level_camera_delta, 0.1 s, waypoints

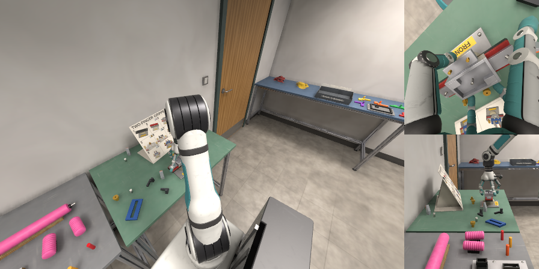R -134 678 592, 2 100 -1, -73 2 68, 98, tips 0 -57 147, 110 -35 132, 33 46 146, -34 46 146, -112 -37 130. Base. Camera 771, 0 63 78, 100 0 0

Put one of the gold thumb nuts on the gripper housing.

R500500500500501501499t500500500i503499497m500500500r499501500l498499498 B500500500
